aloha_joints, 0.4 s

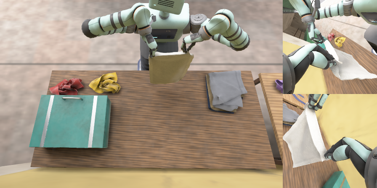R joints 126 71 -55 118 134 -105 87, 398 -86 437, 10 0 -99, 86 50 9, 0, tips 11 37 104, 17 36 103, 2 47 106. L joints 111 62 -36 100 159 -113 26, 392 92 461, 14 0 -99, 0 100 0, 0, tips 14 -31 105, 18 -43 106, 5 -41 105. Torso joints 181. Base. Camera 872 -132 1135, -33 -1 -94, -1 100 -1
[1.939, 1.077, -0.623, 1.753, 2.776, -1.969, 0.455, 0.00, 0.014, -0.031, 0.105, 0.018, -0.043, 0.106, 0.005, -0.041, 0.105, 2.207, 1.232, -0.962, 2.068, 2.343, -1.838, 1.513, 0.00, 0.011, 0.037, 0.104, 0.017, 0.036, 0.103, 0.002, 0.047, 0.106, 0.181, 0.000, 0.000, 0.000]

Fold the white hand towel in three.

[1.919, 1.111, -0.604, 1.838, 2.799, -1.921, 0.491, 0.00, 0.017, -0.066, 0.085, 0.015, -0.020, 0.092, 0.005, -0.031, 0.099, 2.234, 1.265, -0.962, 2.148, 2.389, -1.827, 1.573, 0.00, 0.017, 0.070, 0.084, 0.015, 0.020, 0.094, 0.004, 0.032, 0.098, 0.182, 0.000, 0.000, 0.000]
